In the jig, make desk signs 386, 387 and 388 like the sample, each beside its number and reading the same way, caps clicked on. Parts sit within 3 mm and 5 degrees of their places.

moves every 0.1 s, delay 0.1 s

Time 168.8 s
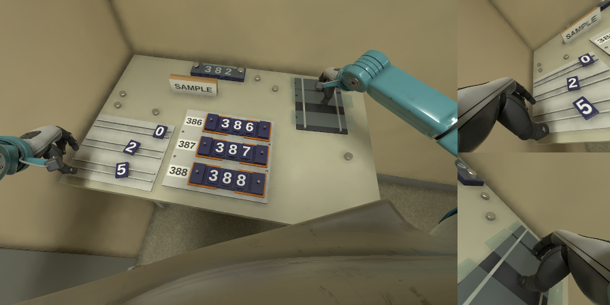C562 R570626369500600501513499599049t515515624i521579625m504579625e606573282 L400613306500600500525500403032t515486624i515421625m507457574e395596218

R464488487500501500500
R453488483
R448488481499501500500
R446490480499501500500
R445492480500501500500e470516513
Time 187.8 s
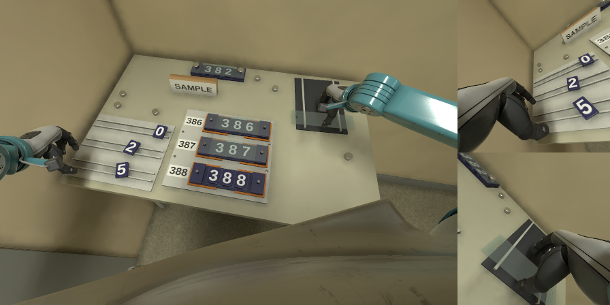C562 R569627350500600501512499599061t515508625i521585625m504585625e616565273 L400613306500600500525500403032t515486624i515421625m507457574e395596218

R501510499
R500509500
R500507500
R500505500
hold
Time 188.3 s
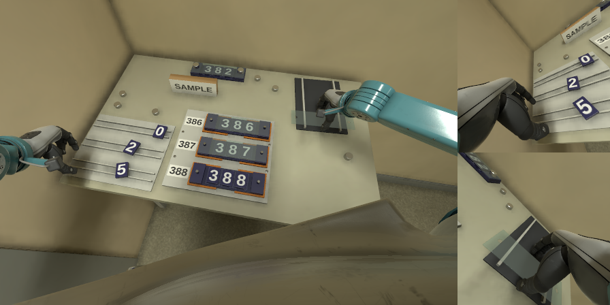C562 R569632350500600501512499599061t515508625i521585625m504585625e615567272 L400613306500600500525500403032t515486624i515421625m507457574e395596218

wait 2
Rt500505500i500494500m500495500
Rt500511500i500489500m500489500
Rt500511500
Rt500503500i500499500m500500499
Rt500508499i500498499m500501499
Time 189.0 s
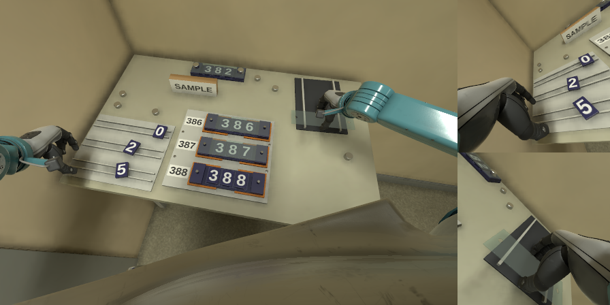C562 R569632350500600501512499599050t515513625i521578626m504578626e615567272 L400613306500600500525500403032t515486624i515421625m507457574e395596218

Rt501513498i500494499m500499499
R500499500m500497500
R500497500t501513498i500490499m500493499
R500492500i499489499
R500484500
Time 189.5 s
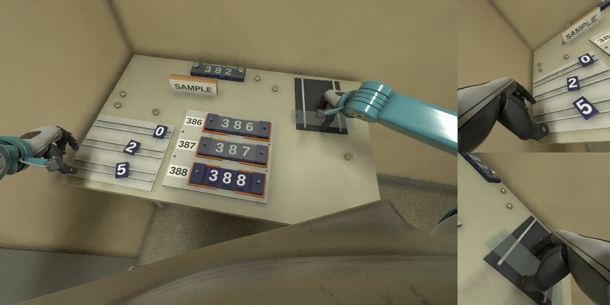C562 R569631350500600501513499599049t515515624i521579625m504579625e615567272 L400613306500600500525500403032t515486624i515421625m507457574e395596218

R493481495
R481484487
R467488478500501500500
R456489472
R451490468499501499500
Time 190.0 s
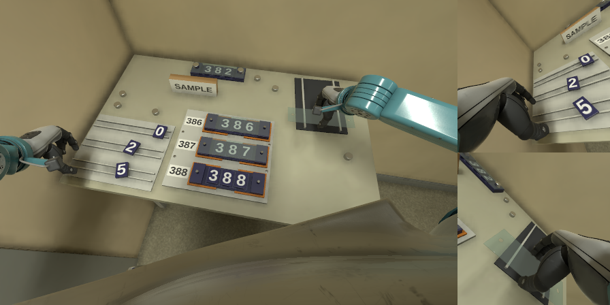C562 R559623343500600502514498599049t515514624i521578625m504579625e613570273 L400613306500600500525500403032t515486624i515421625m507457574e395596218

R450491467499501499500
R450492467e467533510
R449494466500501500500e462532510
R449495466
R449496467
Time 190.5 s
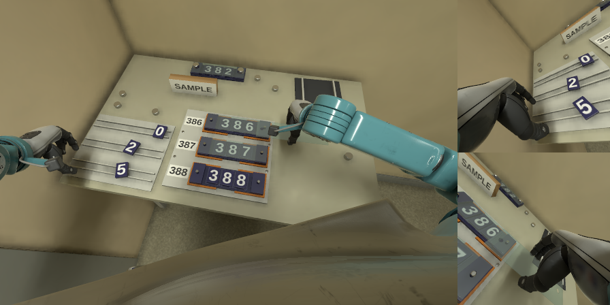C562 R532619326500600502515498599049t515514624i521578625m504579625e594587278 L400613306500600500526500403032t515486624i515421625m507457574e395596218

R453498469499501500500
R458499473e449529491
R462500475500500500500e441538460
R460502472500500500500e434537443
R456504468e437524448
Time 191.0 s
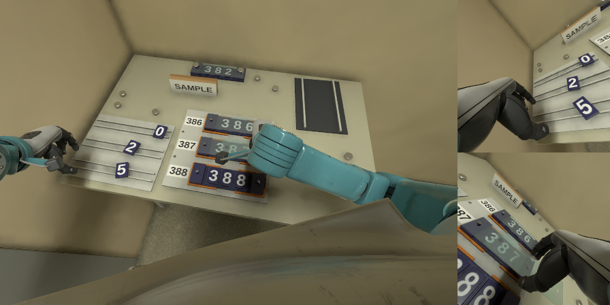C563 R509618311500600501517499599049t515514624i521578625m504579625e564605265 L400613306500600500525500403032t515486624i515421625m507457574e395596218

R459506473500501500500e453510466
R469508480e473503483
R483509488e489501492
R494510495e498501491
R499509499e501501492
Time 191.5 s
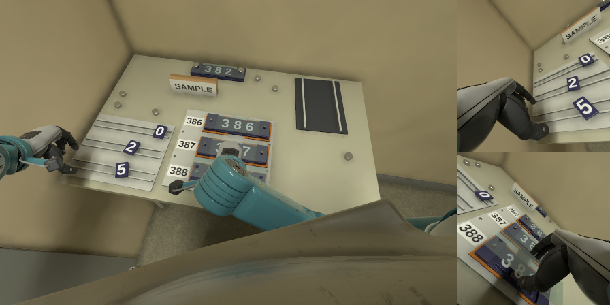C562 R493621300500600501518499598049t515514624i521578625m504579625e550608255 L400612306500600500526500403032t515486624i515421625m507457574e395596218

R500505501e501500496
R500502500
R500501500t500514499i500491499m500496500
hold
hold
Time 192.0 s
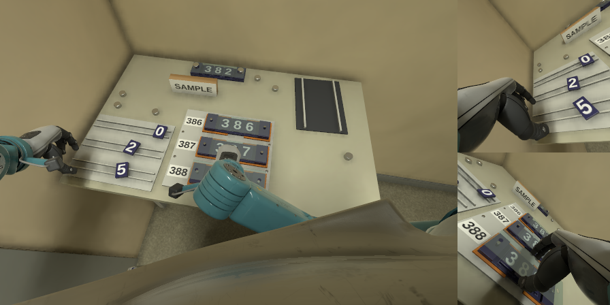C562 R493623300500600501518499598049t515514624i521578625m504579625e551608253 L400612306500600500525500403032t515486624i515421625m507457574e395596218

R500504501501499499500
R500507501502498499500
R500507500501499499500
R500504500
R499502501
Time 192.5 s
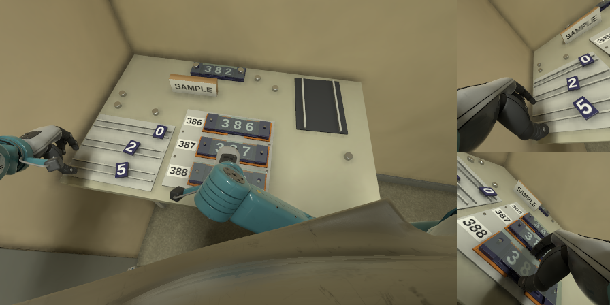C562 R493626300501600502516497599049t515514625i521578625m504579626e552608253 L400612306500600500525500403032t515486624i515421625m507457574e395596218

hold
R500500500
R501500498
R500501498
R499501499500501500500
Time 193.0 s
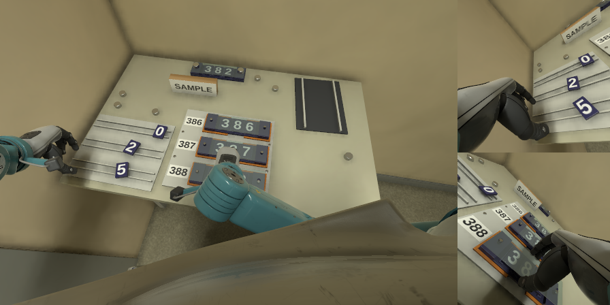C562 R493626300501600502516497599049t515514625i521578625m504579626e552608253 L400613306500600500525500403032t515486624i515421625m507457574e395596218

R499502500500501501500
R500503500
hold
R501501501501499501500
R501500501501498501500
